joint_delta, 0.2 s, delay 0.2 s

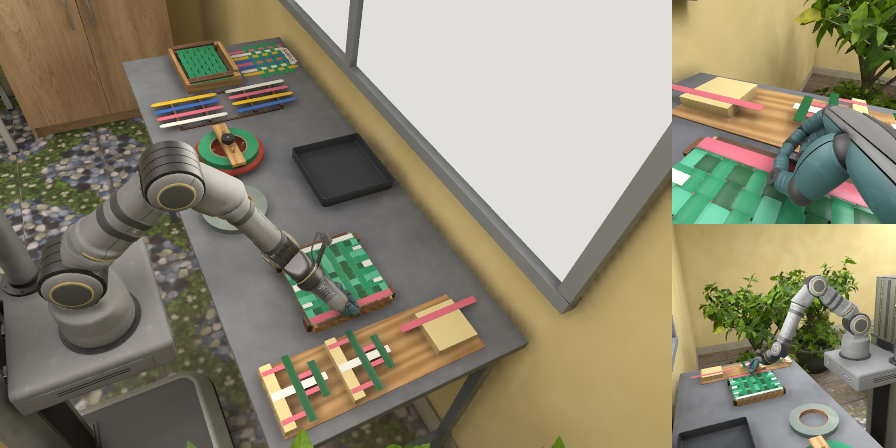R joints 12 39 7 114 66 -41 22, 556 -138 30, 67 -1 -74, -1 -100 0, 0, tips 15 35 89, 16 45 90, 5 37 57. Torso joints 523. Base. Camera 192 -639 945, 34 59 -73, 90 -44 7

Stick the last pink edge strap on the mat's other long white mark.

R532509479362618580305514t498485503i498513501m500499504 B500500500
